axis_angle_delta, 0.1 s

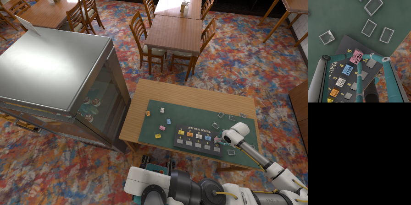R 391 -424 68, 1 1 -100, -100 0 -1, 29, tips 0 -31 200, 14 7 200, -14 8 200. Base. Camera 46 4 1128, 47 11 -88, 23 -97 -1

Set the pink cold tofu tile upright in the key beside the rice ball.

position: 0.1 0.0 -1.1; rotation: 0.59 0.80 0.00 4.7; gripper: 1.4; thumb: 0.0 0.9 -0.2; index: -0.4 -0.7 -0.2; middle: 0.4 -0.6 -0.2
